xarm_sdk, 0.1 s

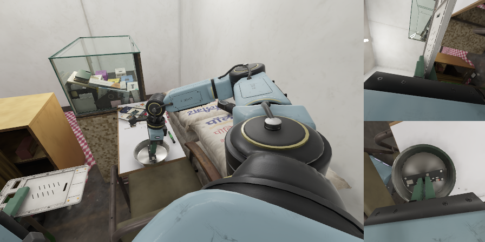R 375 -454 764, 12 13 -98, 67 -74 -1, 7. L 501 -104 869, 67 -74 -1, 0 1 -100, 5. Camera 60 -80 1235, 36 -74 -57, -90 -44 0
right.set_servo_cartesian([375.2, -454.3, 763.7, -179.4, -10.2, 41.8])
right.set_gripper_position(53)
left.set_servo_cartesian([501.2, -103.6, 869.0, -90.6, 0.5, -138.2])
left.set_gripper_position(37)

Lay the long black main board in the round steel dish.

right.set_servo_cartesian([375.0, -454.7, 755.1, -179.4, -10.2, 41.8])
right.set_gripper_position(0)
left.set_servo_cartesian([501.1, -103.6, 869.2, -90.6, 0.4, -138.2])
left.set_gripper_position(0)
